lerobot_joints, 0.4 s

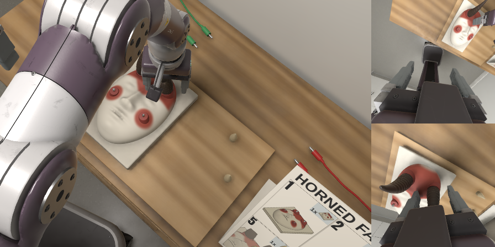R joints 0 62 10 77 0 31 -21, 531 -187 103, 0 0 -100, 36 -93 0, 71. L joints -28 2 20 109 0 48 28, 349 39 364, 0 0 -100, 0 -100 0, 94. Torso joints 888. Base. Camera 194 -343 857, 34 10 -94, 42 -91 6
{"right_j1.pos": -0.4, "right_j2.pos": 61.8, "right_j3.pos": 10.4, "right_j4.pos": 77.1, "right_j5.pos": -0.2, "right_j6.pos": 30.7, "right_j7.pos": -20.5, "right_grip.pos": 76, "left_j1.pos": -27.6, "left_j2.pos": 2.1, "left_j3.pos": 20.5, "left_j4.pos": 109.4, "left_j5.pos": 0.0, "left_j6.pos": 48.1, "left_j7.pos": 27.6, "left_grip.pos": 100, "t1.pos": 888.4, "forward.pos": 0.0, "left.pos": 0.0, "turn_left.pos": 0.0}

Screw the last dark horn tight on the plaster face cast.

{"right_j1.pos": -0.3, "right_j2.pos": 61.9, "right_j3.pos": 10.3, "right_j4.pos": 77.0, "right_j5.pos": -0.2, "right_j6.pos": 30.9, "right_j7.pos": -20.6, "right_grip.pos": 32, "left_j1.pos": -27.6, "left_j2.pos": 2.1, "left_j3.pos": 20.5, "left_j4.pos": 109.4, "left_j5.pos": 0.0, "left_j6.pos": 48.1, "left_j7.pos": 27.6, "left_grip.pos": 100, "t1.pos": 888.4, "forward.pos": 0.2, "left.pos": 0.0, "turn_left.pos": 0.0}
